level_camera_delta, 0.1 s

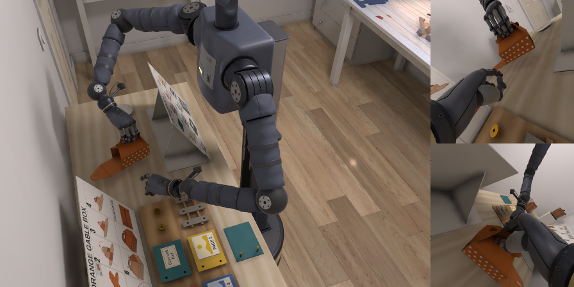R -341 1122 1165, 13 98 -17, 80 -21 -56, 0, tips 17 41 124, 21 55 126, 4 53 125, -12 50 122, -28 50 109. L -246 1222 975, -38 90 20, 79 43 -43, 0, tips 32 -78 94, 28 -110 121, 5 -40 64, -10 -37 59, -22 -37 54. Base. Camera 1271, -1 71 71, 100 1 0

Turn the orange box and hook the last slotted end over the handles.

R501493529501470499500t501519492i499487495m500497498r500498500l500501500 L500502494501506499500t500500500i500500500m500500500r500500501l500500500 B500500500
